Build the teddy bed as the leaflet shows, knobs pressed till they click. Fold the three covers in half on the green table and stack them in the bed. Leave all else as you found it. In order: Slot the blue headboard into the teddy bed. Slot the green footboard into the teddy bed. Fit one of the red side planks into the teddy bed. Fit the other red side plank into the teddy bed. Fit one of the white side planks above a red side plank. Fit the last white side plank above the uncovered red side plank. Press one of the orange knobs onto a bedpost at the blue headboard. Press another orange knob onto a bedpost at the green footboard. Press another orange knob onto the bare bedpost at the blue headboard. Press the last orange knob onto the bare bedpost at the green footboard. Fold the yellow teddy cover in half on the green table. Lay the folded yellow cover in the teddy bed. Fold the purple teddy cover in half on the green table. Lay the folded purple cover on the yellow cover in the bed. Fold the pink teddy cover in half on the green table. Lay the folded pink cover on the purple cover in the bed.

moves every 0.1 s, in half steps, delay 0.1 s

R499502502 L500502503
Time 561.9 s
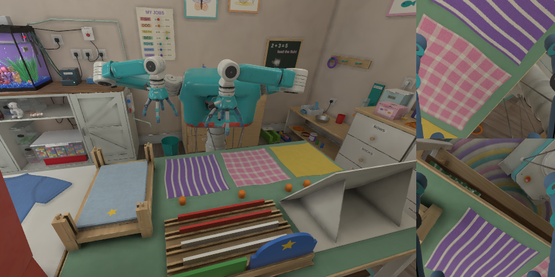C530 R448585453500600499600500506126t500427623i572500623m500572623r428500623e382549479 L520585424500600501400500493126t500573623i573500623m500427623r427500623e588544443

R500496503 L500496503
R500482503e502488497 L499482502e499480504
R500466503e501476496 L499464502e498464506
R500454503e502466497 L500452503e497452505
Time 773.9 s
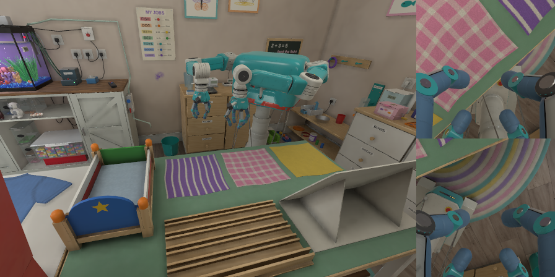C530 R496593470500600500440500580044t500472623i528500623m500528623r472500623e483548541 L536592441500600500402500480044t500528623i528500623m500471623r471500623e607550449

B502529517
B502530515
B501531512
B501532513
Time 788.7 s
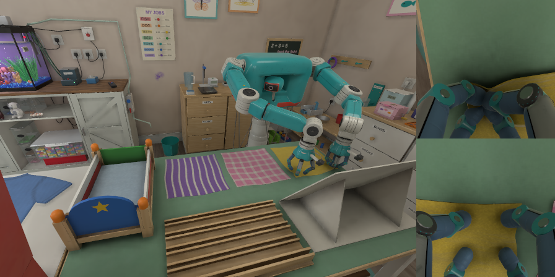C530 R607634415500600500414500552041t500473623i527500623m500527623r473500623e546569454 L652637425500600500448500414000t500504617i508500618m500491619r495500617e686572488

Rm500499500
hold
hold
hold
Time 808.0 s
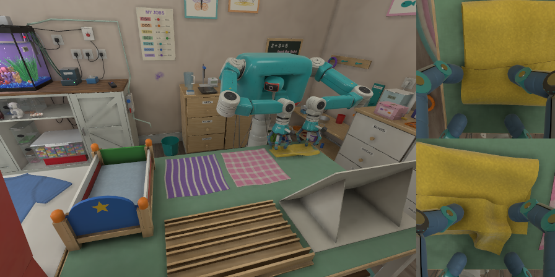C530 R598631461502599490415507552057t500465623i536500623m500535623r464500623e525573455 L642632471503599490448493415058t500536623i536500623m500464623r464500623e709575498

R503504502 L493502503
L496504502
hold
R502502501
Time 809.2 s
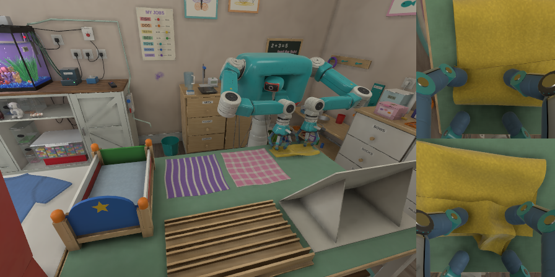C530 R600632461502599490415507552048t500470623i532500623m500531623r468500623e527574455 L640633471503599490448493415048t500530623i531500623m500469623r468500623e707575498

Rt500505500i496500500m500496500r504500500 Lt500495500i495500500m500505500r504500500
R502504501t500505500i496500500m500496500r504500500 L497500500t500495500i495500500m500505500r504500500
R502504501t500505500i496500500m500496500r504500500 L497500500t500495500i495500500r504500500
Rt500505500i496500500m500496500r504500500 Lt500495500i495500500m500505500r504500500
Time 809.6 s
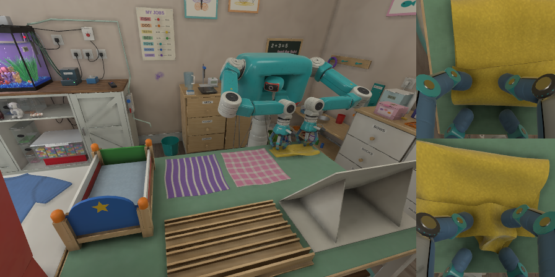C530 R600632462502599490415507552037t500476623i527500623m500527623r472500623e527574455 L640633471503599490448493415036t500524623i525500623m500475623r472500623e707575497

R502502501t500505500i496500500m500496500r504500500 L497502500t500495500i495500500m500505500r504500500
R502504501t500505500i496500500m500496500r504500500 Lt500495500i495500500m500505500r504500500
R502504501t500505500i496500500m500496500r504500500 L497502500t500495500i495500500m500505500r504500500
Rt500505500i496500500m500496500r504500500 Lt500495500i495500500m500505500r504500500
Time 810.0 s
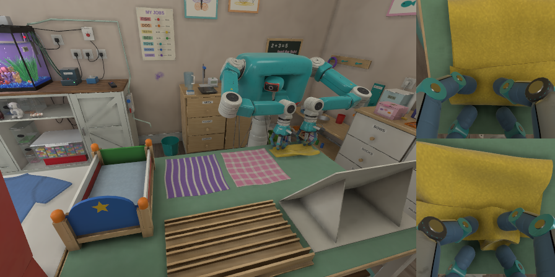C530 R601632462502599490415507552027t500482623i523500623m500523623r477500623e528575455 L639633471503599490448493415025t500518623i520500623m500480623r477500623e706576497

R503502502t500505500i496500500m500496500r504500500 L497502500t500495500i495500500m500505500r504500500
R503504502t500505500i496500500m500495500r504500500 Lt500495500i495500500m500505500r504500500
Rt500505500i496500500m500495500r504500500 Lt500495500i495500500m500505500r504500500
R500504503t500505500i496500500m500495500r504500500 L497502500t500495500i494500500m500505500r504500500
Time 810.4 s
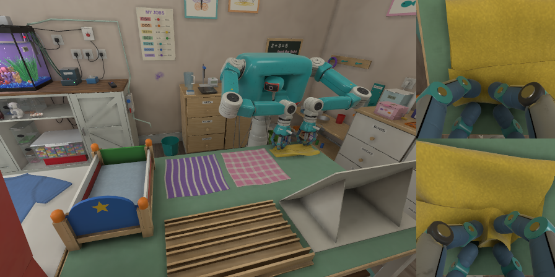C530 R601633462502599490415507552017t500488623i519500623m500518623r481500623e528575455 L639633471503599490448493415014t500512623i514500623m500485623r481500623e706576497

R503504502t500506500i495500500m500495500r505500500 Lt500495500i494500500m500505500r504500500
Rt500506499i495500500m500495500r505500500 Lt500495500i494500500m500506500r504500500
Rt500506499i495500500m500494500r505500500 Lt500495500i494500499m500506500r505500500
Rt500507499i495500500m500494499r505500500 Lt500495499i492500500m500506499r505500500
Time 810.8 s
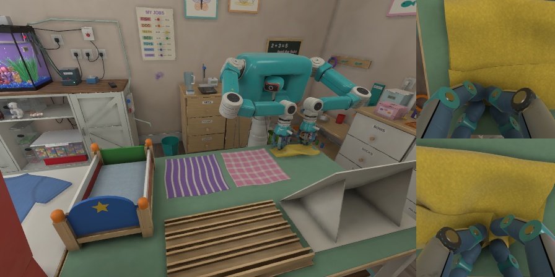C530 R602633462502599490415507552008t500493624i515500623m500514624r485500623e529575455 L638633471503599490448493415003t500507623i509500624m500490624r485500623e706576497

Rt500504499i494500500m500492499r506500500 Lt500494499i491500501m500507501r505500500
R499504502t500502498i493500499m500494498r507500499 Lt500493499i490500500m500508501r505500500
Ri491500498m500496498r508500498 Lm500509500r505500500
Ri496500498r508500499 Lt500494498i490500496r506500499
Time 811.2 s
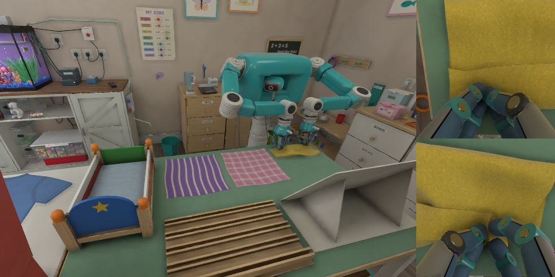C530 R602633462502599490415507552006t500493625i513500625m500512625r488500625e529575455 L638633471503599490448493415000t500505625i508500628m500493627r489500624e706576497

Lr507500499
Rt500519488i474500482m500473483r525500482 Lr509500501
Rt500531474i459500461m500459462r540500460 Lr510500500
Rt500537462i454500443m500455444r544500441 Lt500490495i486500494m500511495r516500496
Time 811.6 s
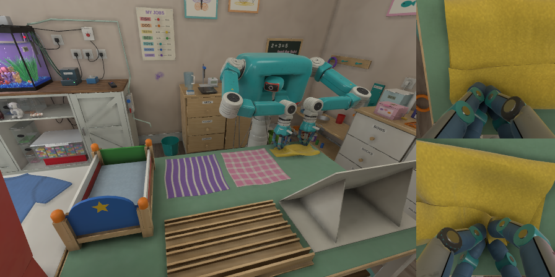C530 R602633462502599490415507552005t500493624i511500624m500511624r491500625e529575455 L638633471503599490448493415000t500505626i508500628m500495628r491500626e706576497

Rt500537462r542500444 Lt500474482i461500474m500536475r533500472
Rr541500445 Lt500463466i447500446m500551447r545500445
Ri455500444m500456445 Lt500459456i444500428m500553430r545500429
Lr545500433
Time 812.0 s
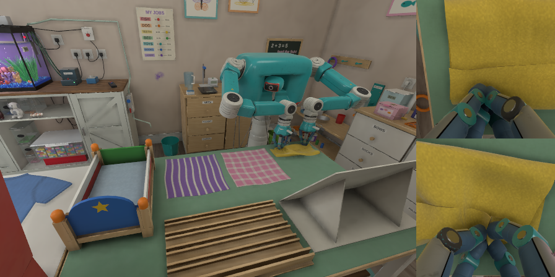C530 R602633462502599490415507552003t500494624i510500624m500510623r493500623e529575455 L638633471503599490448493415000t500504625i506500628m500497627r493500627e706576497

Lt500461458r545500435
Li446500429r545500436
Lt500461459
hold
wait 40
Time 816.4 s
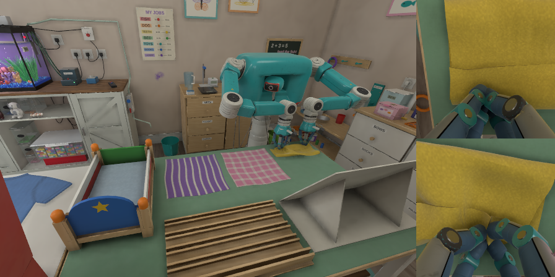C530 R602633462502599490415507552003t500494624i510500624m500510623r493500623e529575455 L638633471503599490448493415000t500503624i506500628m500496627r494500625e706576497

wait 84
Lt500462461i446500430m500552433r545500437
L502500501t500472473i453500451m500545452r538500456
L505500503t500493490i473500476m500526477r516500482
L505500503499502502500t500518498i499500491m500500492r484500496
L505502503t500528500i529500496m500469497r471500499
L506502502i529500497m500468498
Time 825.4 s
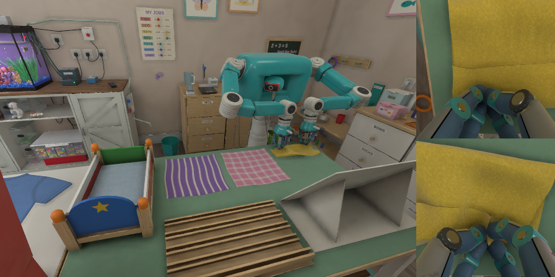C530 R602633462502599490415507552003t500494624i510500624m500510623r493500623e529575455 L639632471502599489448492415001t500510621i508500625m500496623r489500621e707576498

Lt500520501
L503500502
hold
hold
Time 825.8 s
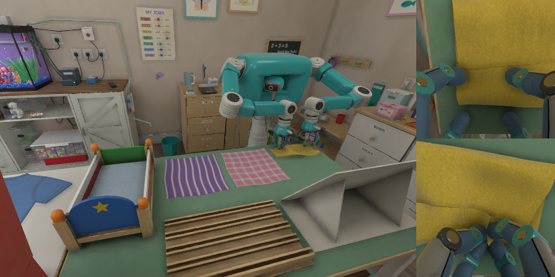C530 R602633462502599490415507552003t500494624i510500624m500510623r493500623e529575455 L640632471502599489447492415054t500534623i534500623m500467623r466500623e708575498

L499504502
L499508502
L500508500
L500508500
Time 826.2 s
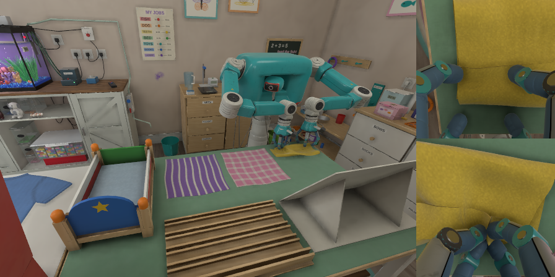C530 R602633462502599490415507552003t500494624i510500624m500510623r493500623e529575455 L640633472502599489448492415058t500536623i536500623m500464623r465500623e708576498

hold
hold
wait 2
L499504502
hold
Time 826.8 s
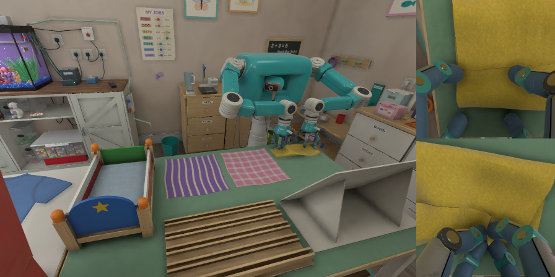C530 R602633462502599490415507552003t500494624i510500624m500510623r493500623e529575455 L640634471502599489448492415058t500536623i536500623m500464623r464500623e708576498

L500504500
L500504500
hold
L500504500
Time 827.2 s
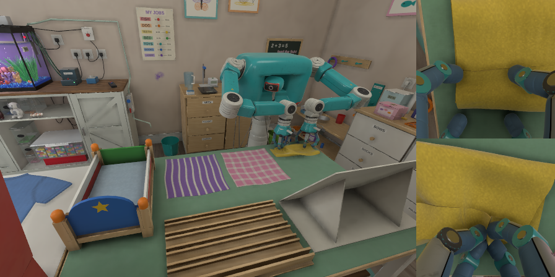C530 R602633462502599490415507552003t500494624i510500624m500510623r493500623e529575455 L640634471502599489447492415058t500536623i536500623m500464623r464500623e708576498

L500506500
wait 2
L500504500
hold
L500504503
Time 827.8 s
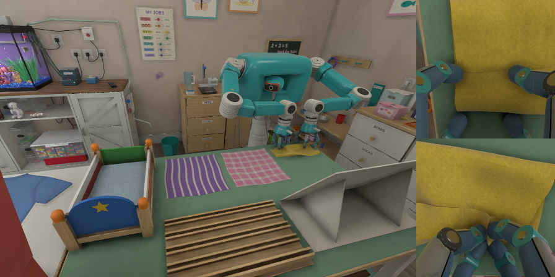C530 R602633462502599490415507552003t500494624i510500624m500510623r493500623e529575455 L640635471502599489448492415058t500536623i536500623m500465623r465500623e708577498

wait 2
L500504500
hold
L500502500t500495500i495500500m500504500r505500500
hold
Lt500495500i495500500m500504500
Lt500495500i495500500m500504500r505500500
L497502500t500495500i495500500m500504500r505500500
